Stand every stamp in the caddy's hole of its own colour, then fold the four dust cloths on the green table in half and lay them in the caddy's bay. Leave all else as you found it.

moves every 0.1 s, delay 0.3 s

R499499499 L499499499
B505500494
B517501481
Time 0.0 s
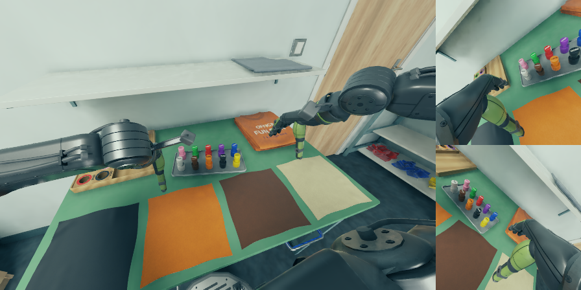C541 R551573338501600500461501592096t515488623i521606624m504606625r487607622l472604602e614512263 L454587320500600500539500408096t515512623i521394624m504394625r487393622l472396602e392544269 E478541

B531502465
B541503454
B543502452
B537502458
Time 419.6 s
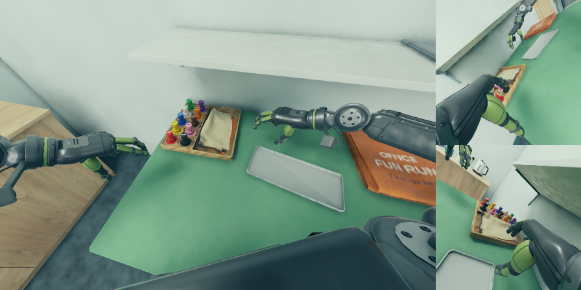C550 R544592339469593520422463551082t515498624i524596625m506596625r490541566l479539559e629546260 L433586304522596516423527443096t515512623i524394624m506394625r490459566l479461559e365554221 E488550

R518494473498501499500t500496500i500504500m500504500
R516495475498501499500
R514495478499501499500t500498499i500502499m500503500
R512495481499501499500
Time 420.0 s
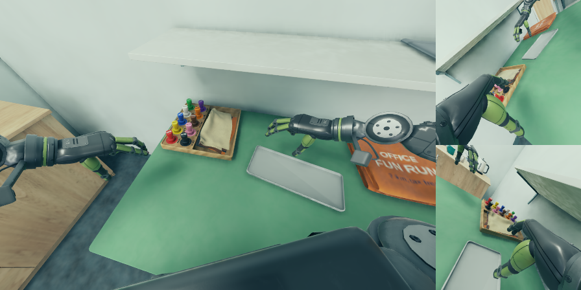C550 R553589326472594520423465553095t515492624i524602625m506601625r490541566l479539559e630541242 L433586304522596516423527443096t515512623i524394624m506394625r490459566l479461559e365554221 E488550

R511496483499501499500t500499500i500502499m500502500
R510497486499501499500t500499500
R507497489499501499500m500502500
R505498492m500501500
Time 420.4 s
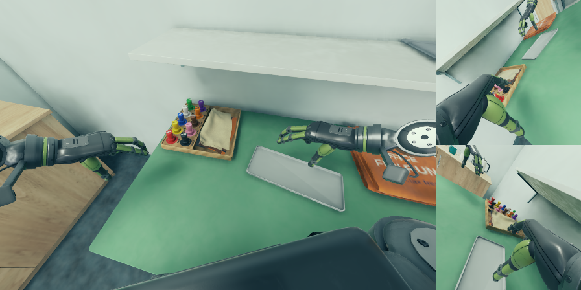C550 R559587316473594519423467555096t515489623i524604624m506605625r490541566l479539559e627539229 L433586305522596516423527443096t515512623i524394624m506394625r490459566l479461559e365554221 E488550

R504499495
hold
hold
hold
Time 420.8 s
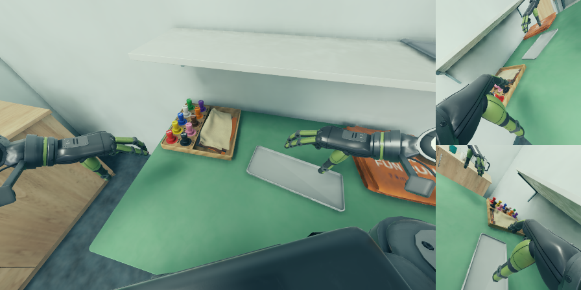C550 R563586311474595519424468556096t515488623i524605624m506606625r490541566l479539559e625539223 L433586305522596516423527443096t515512623i524394624m506394625r490459566l479461559e365554221 E488550

hold
hold
R500500502
hold
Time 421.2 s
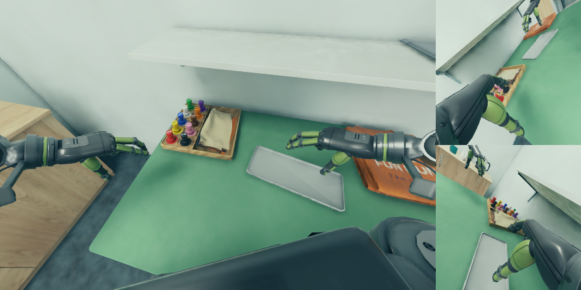C550 R563586311474595519424468556096t515488623i524605624m506606625r490541566l479539559e625539223 L433586304522596516423527443096t515512623i524394624m506394625r490459566l479461559e365554221 E488550

hold
hold
hold
hold
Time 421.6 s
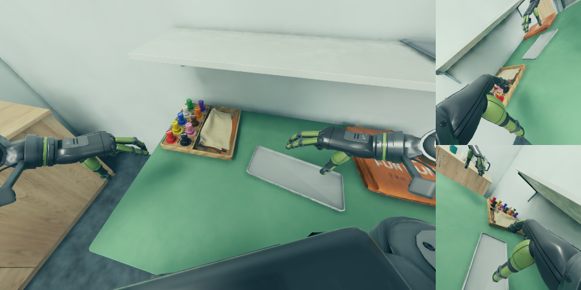C550 R563586311474595519424468556096t515488623i524605624m506606625r490541566l479539559e626539223 L433586304522596516423527443096t515512623i524394624m506394625r490459566l479461559e365554221 E488550

hold
hold
hold
hold
